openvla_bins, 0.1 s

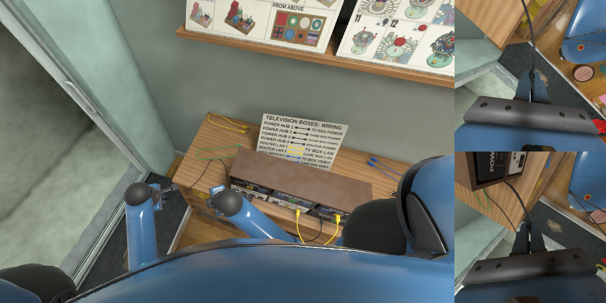R -49 186 723, -24 20 95, 27 95 -13, 9. L -273 202 764, -3 33 95, 21 93 -31, 10. Base. Camera 873, 0 -53 -85

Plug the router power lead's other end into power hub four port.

130 126 124 127 134 143 0 127 126 122 131 133 145 0 128 128 128
